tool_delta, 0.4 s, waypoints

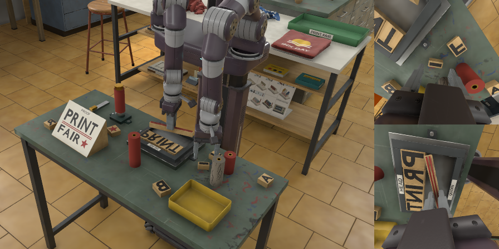R -18 853 1244, 0 100 1, 31 -1 95, 13. L 115 874 1088, -1 100 -1, 100 1 -4, 63. Base. Camera 937, 3 56 83, 100 -5 0

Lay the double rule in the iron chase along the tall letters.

R502501501500500500487 L501499500 B500500500
